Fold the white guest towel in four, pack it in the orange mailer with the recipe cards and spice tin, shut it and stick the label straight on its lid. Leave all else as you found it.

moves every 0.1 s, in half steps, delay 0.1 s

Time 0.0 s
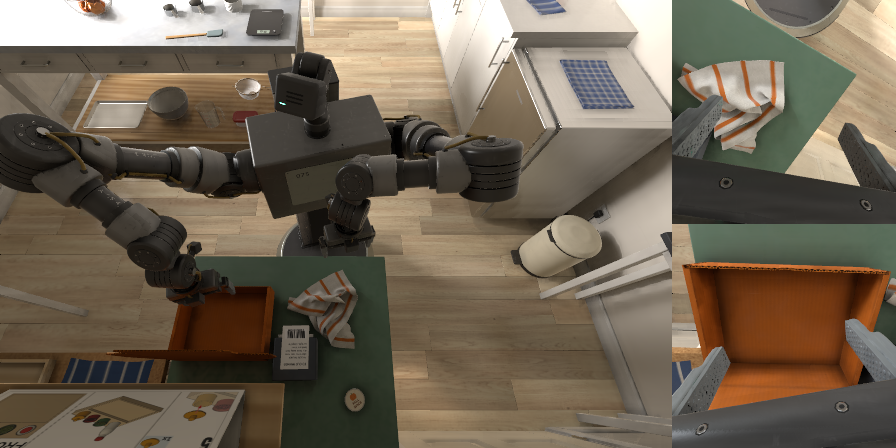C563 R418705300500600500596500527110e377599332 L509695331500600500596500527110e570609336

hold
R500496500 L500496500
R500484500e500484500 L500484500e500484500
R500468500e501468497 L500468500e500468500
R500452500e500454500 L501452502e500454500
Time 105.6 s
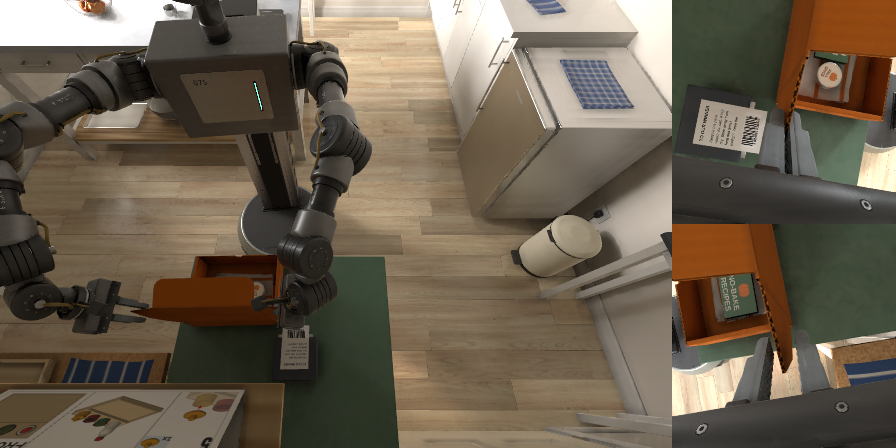C563 R385693286547588503504501400022e335613348 L466693289453588500499499600002e504621358

hold
R500498500500500500496
hold
R500500500500500500496
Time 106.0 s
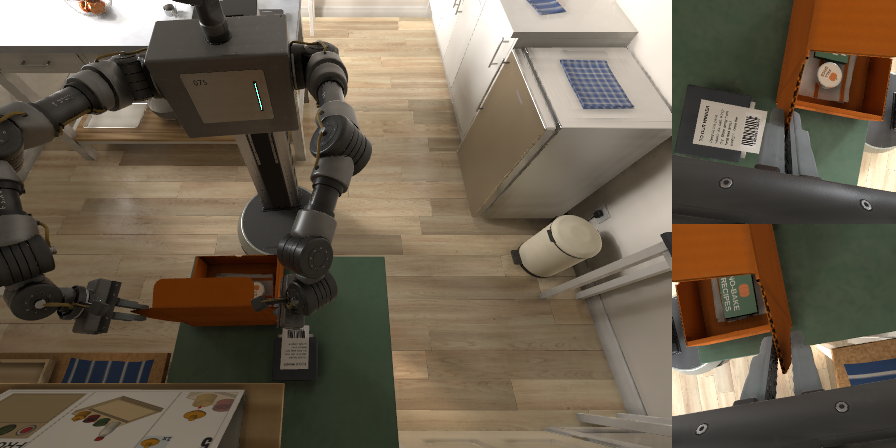C563 R385693286547588503504501400014e335613348 L466693289453588500499499600002e504621358

hold
R499500503500500500497
hold
R500498500500500500497
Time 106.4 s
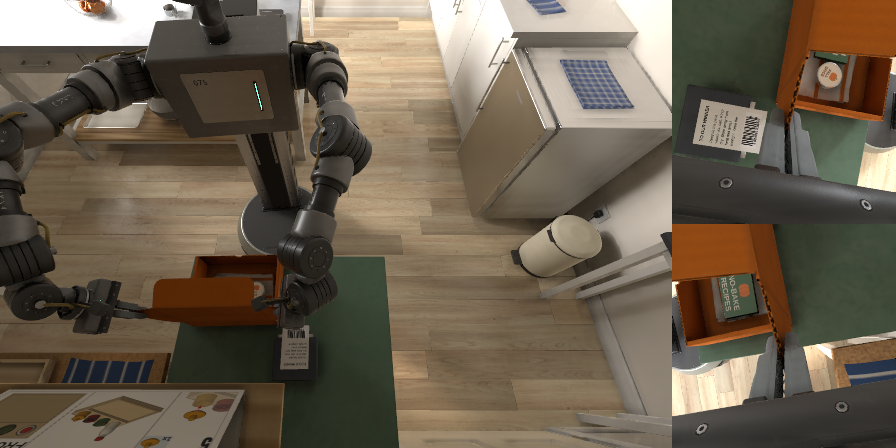C563 R385693286547588503504502400004e334613348 L466693289453588500499499600002e504621358

hold
hold
hold
R502500508498518501500 L498500510500480500500
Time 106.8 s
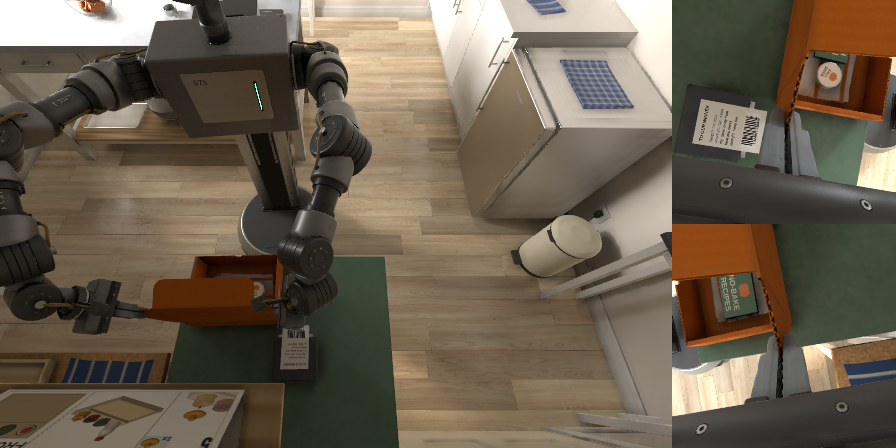C563 R385693286547588503504501400002e335613348 L466693289453588500499499600002e504621358

R503500516497536499506e440510517 L497500517498462501500
R504498522497544499500e428520521 L496500524497452499500
R506498522499544498500 L496500524498452501500
R507500519498546496500 L494500520499452503500
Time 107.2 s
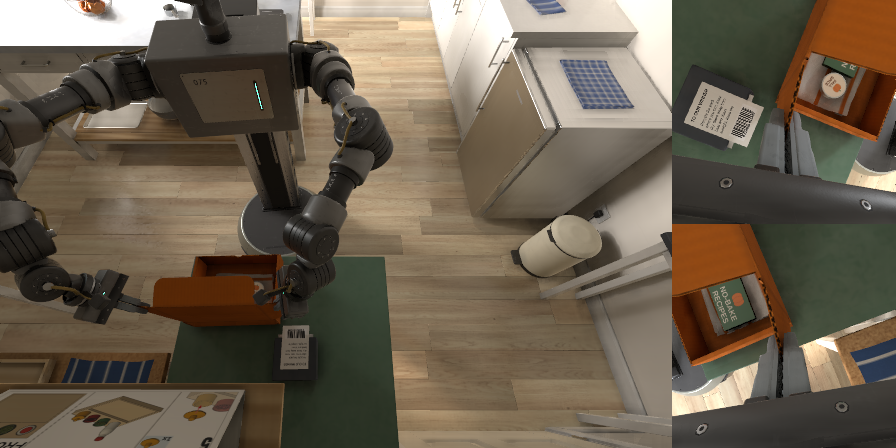C563 R385693289545589489477499403002e323615351 L466693293456589485469501595002e520620362

R507500519496548497500 L492500521497452504500
R508500523496548497500 L491500522495452504500
R510500522496548497500 L489500523495452504500
R510502522496548495500 L487500519495452504500
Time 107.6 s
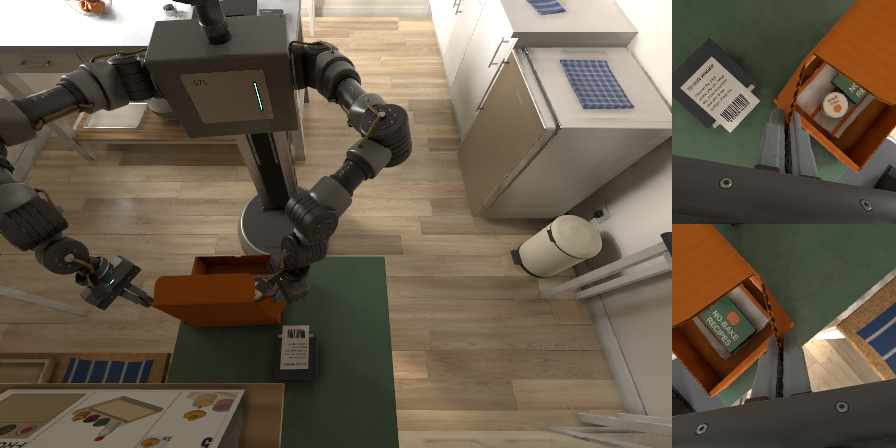C563 R386693293540588474450497414003e317616354 L464693296462588470442503582002e528621365

R512504521496548495500 L487502519495452504500
R512504521496548495500 L484504518495452504500
R515504522495546494500 L485504520494454505500
R517504523496542486500 L482504522495458513500
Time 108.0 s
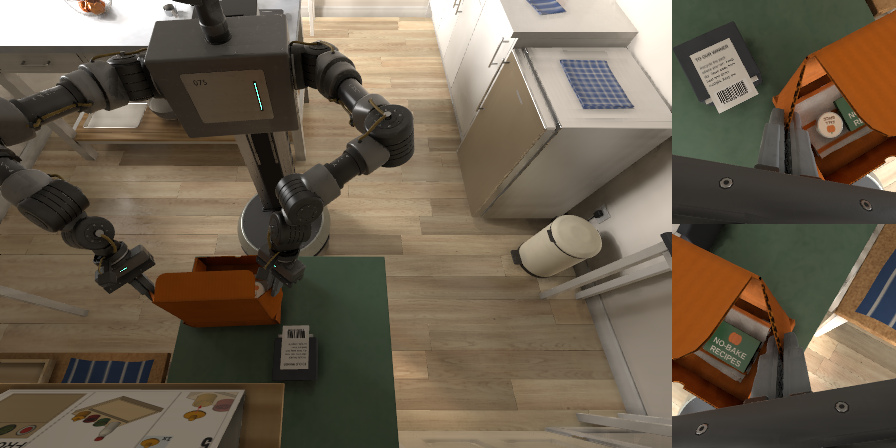C563 R388694297531585458423496436003e315616355 L462694300473585455418504557002e530622366

R519506526499536478500e497508499 L481506525497464521500
R524506528500528467500 L476508524497470532500
R527508529499522456500 L473508526495476542500
R529508528496518449506 L470510525492482548500
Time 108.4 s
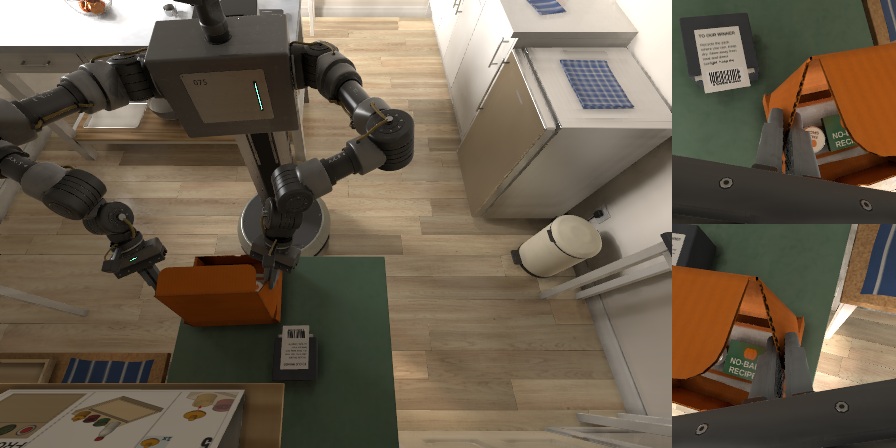C563 R391695302530580448410506457005e316617354 L459695305475580446406494535005e531625366

R530510530491514447506 L468510526486486551500
R529514533485508450506 L470514530480492547497
R526518536479504455506 L471518533476496542497
R521524541472498469506 L476526538470502530497
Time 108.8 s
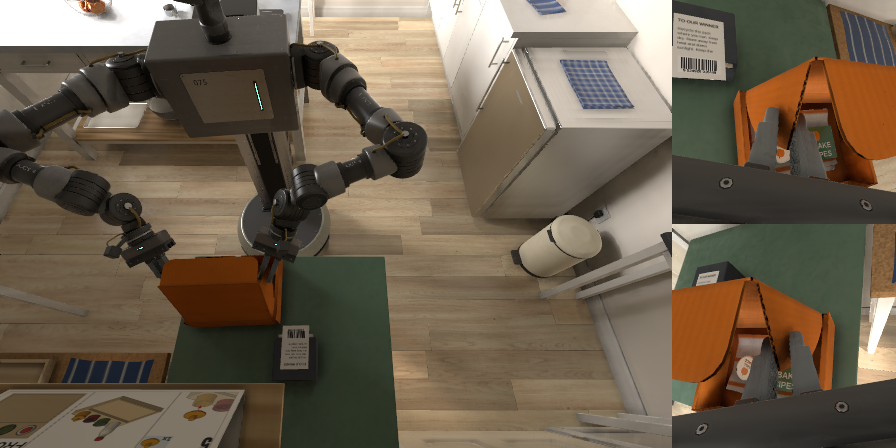C563 R395697307544563436410527466014e306629358 L455697310463564433407474526012e540637369

R516530543466494480506 L480532542465506519500e548626550
R513536542465492488500e460650552 L485536543463506511496
R509538538465492492506e478660557 L485538538466508507500
R507538534465492492500e495658560 L488540535465508505500
